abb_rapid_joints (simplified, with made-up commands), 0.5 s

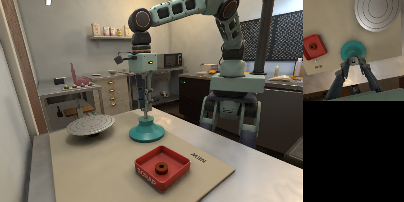R joints 1 58 -43 60 36 74 -18, 630 -222 132, 0 0 -100, -35 -94 0, 32. Torso joints 383. Camera 1077 101 306, -80 -52 -28, -53 84 -5
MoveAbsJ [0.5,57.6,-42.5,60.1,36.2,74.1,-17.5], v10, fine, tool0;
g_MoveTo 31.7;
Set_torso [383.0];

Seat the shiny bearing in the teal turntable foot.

MoveAbsJ [0.6,58.8,-41.8,60.9,36.5,72.4,-17.8], v30, fine, tool0;
g_MoveTo 20.0;
Set_torso [382.2];
